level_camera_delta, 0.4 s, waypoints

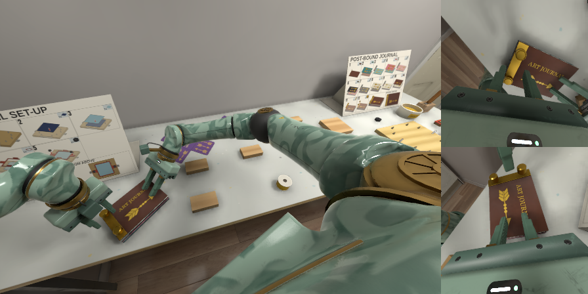R -243 496 264, -48 63 -61, -79 -1 61, 30. L -331 461 160, -1 100 0, 47 0 88, 36. Base. Head -34 47. Camera 538, 0 73 68, 100 0 0

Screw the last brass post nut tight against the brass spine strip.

R502512499501500498500 L488501510501405500500 B500500500
